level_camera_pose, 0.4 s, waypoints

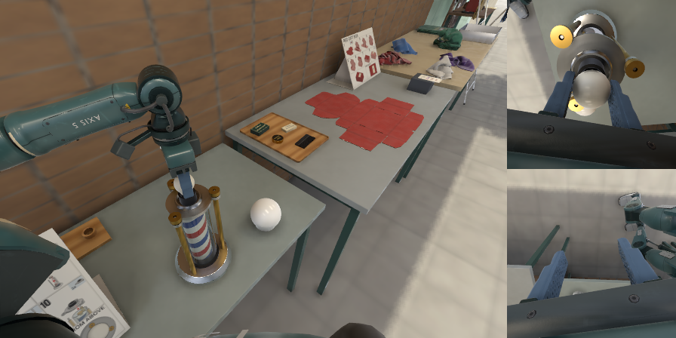R 401 242 77, 0 100 -1, -46 -1 -89, 64. L -147 363 363, 0 100 0, -46 0 89, 42. Base. Head 22 41. Camera 673, 0 66 75, 100 0 0
R600561269500600499454499411064 L463591341500600500454500589042 B500500500 E500500

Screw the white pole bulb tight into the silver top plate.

R600561269499600500454500411064 L463591341500600500547500588040 B500499501
